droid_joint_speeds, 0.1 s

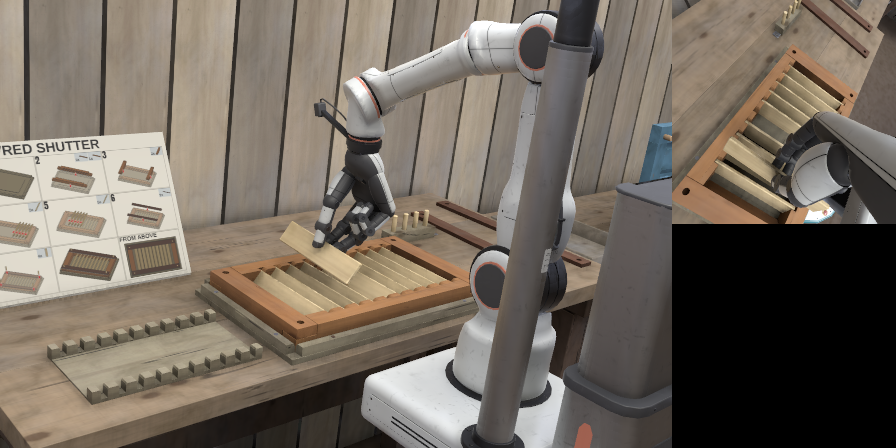R joints 1 -5 123 -22 71 73, 483 29 144, 5 57 -82, 0 -82 -57, 4, tips 21 52 176, 33 78 178, 9 77 178, -14 60 79, -31 60 72. Torso joints 465. Base. Camera -679 1062 725, 70 -63 -33, -64 -76 11

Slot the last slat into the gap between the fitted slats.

[0.74, 0.18, -0.02, 0.37, -0.24, -0.77, 1.00, 0.000, 0.000, 0.000, 0.000, 0.000, 0.000, 0.000, 0.000, 0.000, 0.000, 0.000, 0.000, 0.000, 0.000, 0.000, 0.000, 0.000, 0.000, 0.00]
